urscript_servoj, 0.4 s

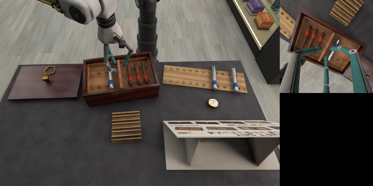R joints 62 94 -67 125 -91 82 -33, 322 -376 1007, 2 3 -100, -45 -89 -4, 35, tips 0 -24 200, 20 12 199, -20 12 199. Torso joints 435. Base. Camera 775 -543 1541, -45 27 -85, 54 84 -2
servoj([1.0744, 1.6450, -1.1652, 2.1732, -1.5863, 1.4394, -0.5689])
rq_move(204)
set_thumb([0.000, -0.024, 0.200])
set_index([0.020, 0.012, 0.199])
set_middle([-0.020, 0.012, 0.199])
set_torso([0.435])
set_base([0.000, 0.000, 0.0000])

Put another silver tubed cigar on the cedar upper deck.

servoj([1.1802, 1.2606, -1.2072, 2.1171, -1.6783, 1.5942, -0.2118])
set_thumb([0.000, -0.025, 0.200])
set_torso([0.437])
set_base([0.000, 0.000, -0.0002])
